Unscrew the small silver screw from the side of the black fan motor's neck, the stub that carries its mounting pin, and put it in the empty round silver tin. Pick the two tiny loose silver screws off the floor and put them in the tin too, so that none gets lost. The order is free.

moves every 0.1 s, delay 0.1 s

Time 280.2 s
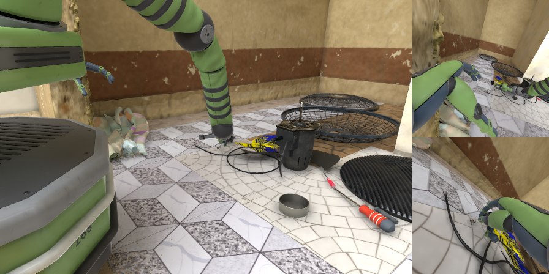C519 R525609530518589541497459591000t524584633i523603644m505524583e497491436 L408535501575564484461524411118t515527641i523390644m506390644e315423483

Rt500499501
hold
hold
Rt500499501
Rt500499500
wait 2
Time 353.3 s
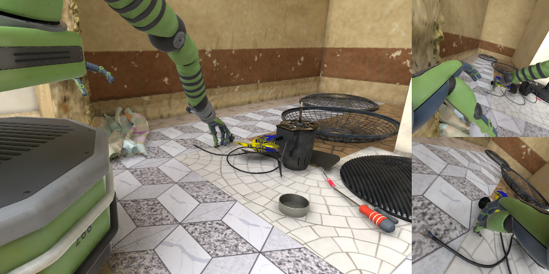C519 R516608538503600503572496569023t523554644i523590644m506594644e479492447 L407535501575564484461524411118t515527641i523390644m506390644e315423483

Rt500501500
Rt500503499i500493500
Rt501505498i500494500
Ri500495500
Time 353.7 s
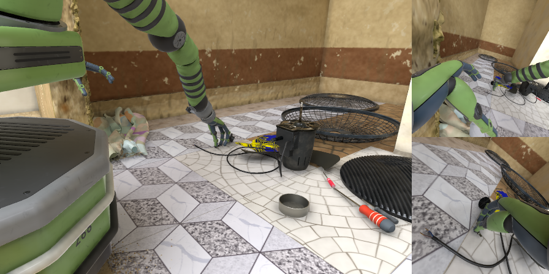C519 R516608538503600503572496569019t523554644i523583644m506594644e479492447 L407535501575564484461524411118t515527641i523390644m506390644e315423483

Rt501501500i500495500
Rt500496501i500495500
Rt499492502i500494500
Rt499493502
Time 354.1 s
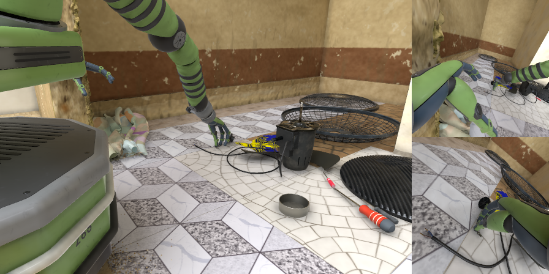C519 R516608538503600503572496569016t524555644i523580644m506594644e479492447 L407535501575564484461524411118t515527641i523390644m506390644e315423483

Rt499493502i499495500
Rt499497501i499497500
R499500499t499502500i499500500
Rt499505499i500503500
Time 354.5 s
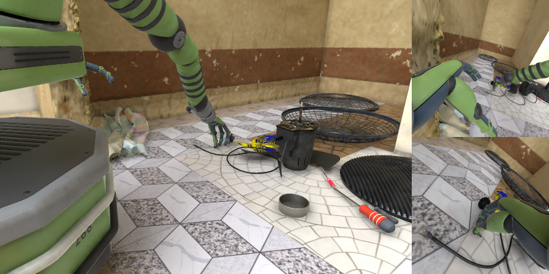C519 R516608539503600503572496569020t523549646i523575644m506594644e479492447 L407535501575564484461524411118t515527641i523390644m506390644e315423483

Ri500504499
Rt500505499i501503499
Rt501505499
Rt502505499i500500501
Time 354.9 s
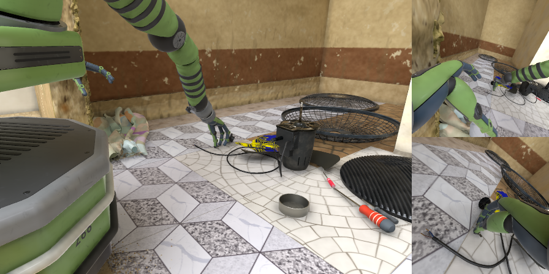C519 R516608539503600503572496569020t522551645i523578643m506594644e479492447 L407535501575564484461524411118t515527641i523390644m506390644e315423483

Rt503505499i500499501
Rt503504499
Rt503505499i500498500
Ri500497500
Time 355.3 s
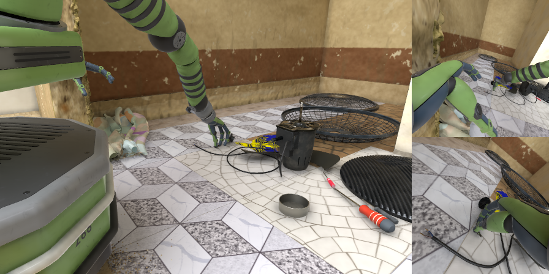C519 R516608538503600503572496569018t524553645i523579644m506594644e479492447 L407535501575564484461524411118t515527641i523390644m506390644e315423483

Rt501505498i500495499
Rt499504499
Rt497502498i499494498
R499499499t496504498i499494499
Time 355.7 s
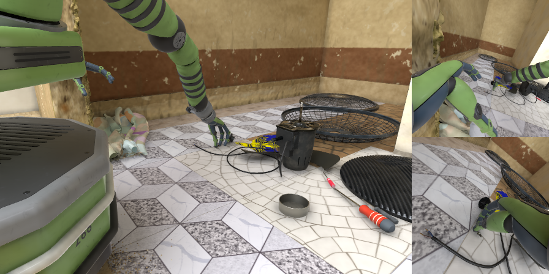C519 R516608539503600503572496569016t525555644i523578644m506594644e479492447 L407535501575564484461524411118t515527641i523390644m506390644e315423483

R499498499t496507497
Rt498508498
Rt500502500i500498501
Rt503494502i500500501
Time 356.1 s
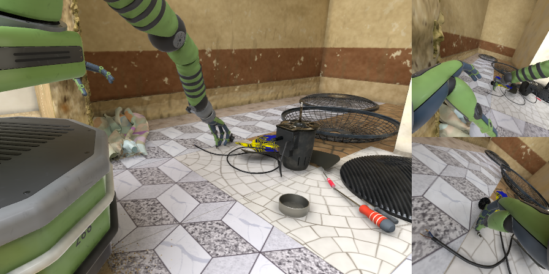C519 R516608539503600503572496569012t520558642i523576643m506594644e479492447 L407535501575564484461524411118t515527641i523390644m506390644e315423483

hold
Ri500501500
Rt503493502i500502499
Rt503493503i501503499
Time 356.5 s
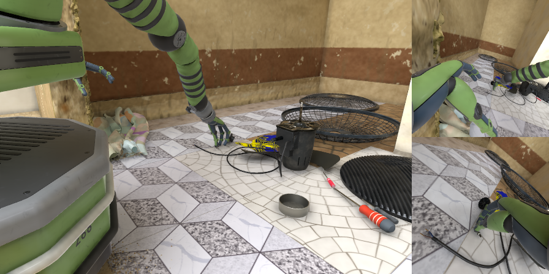C519 R516608539503600503572496569016t523555644i523577644m506594644e479491447 L407535501575564484461524411118t515527641i523390644m506390644e315423483

Rt502493503
Rt500498501i501500500
Rt498503499i500499501
Rt497508496
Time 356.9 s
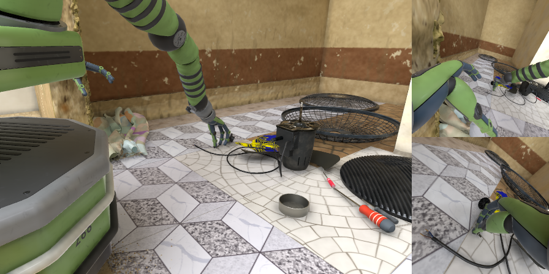C519 R516608539503600503572496569023t525549646i524580643m506594644e479491447 L407535501575564484461524411118t515527641i523390644m506390644e315423483

Rt496508496i499499500
Rt497510496
Rt499512496i499498500
Rt502507498i499497499
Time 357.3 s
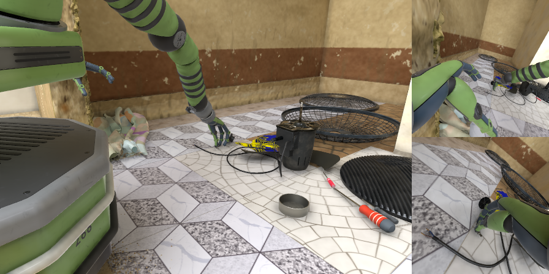C519 R516608538503600503572496569016t521555643i523579644m506594644e479492447 L407535501575564484461524411118t515527641i523390644m506390644e315423483

Rt504496502i499496500
Rt507484505i500496499
Rt507476507
Rt506475505i501498500
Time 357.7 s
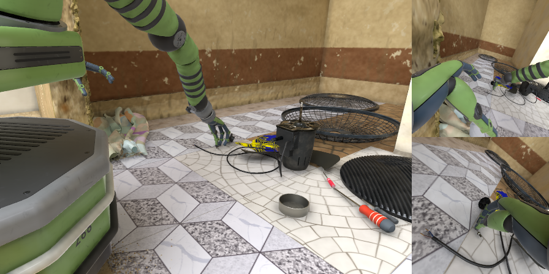C519 R516608539503600503572496569010t523560642i522577644m506594644e479491447 L407535501575564484461524411118t515527641i523390644m506390644e315423483

Rt499485503i501501501
Rt493500500i501503501
R499500498t489515496i500503500
R500498498t490515497
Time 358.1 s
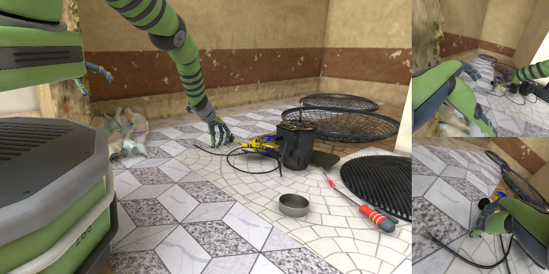C519 R516607539503600503572496569031t527539648i524576644m506594644e479491447 L407535501575564484461524411118t515527641i523390644m506390644e315423483

R501495498t491516496
R499491499t498513496
R498488498t504502499
R497487497t507496501
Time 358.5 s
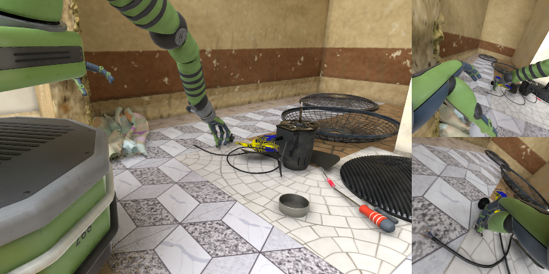C519 R516607538503600503572496569013t515558643i523578644m506594644e480489448 L407535501575564484461524411118t515527641i523390644m506390644e315423483

R497488496
R497491497t503496501
hold
hold
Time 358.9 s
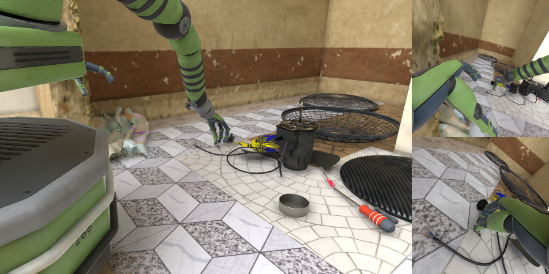C519 R515604538503600503572496569016t522554644i523578644m506594644e482483449 L407535501575564484461524411118t515527641i523390644m506390644e315423483

R499498499
hold
hold
hold
Ri500508500m500511499
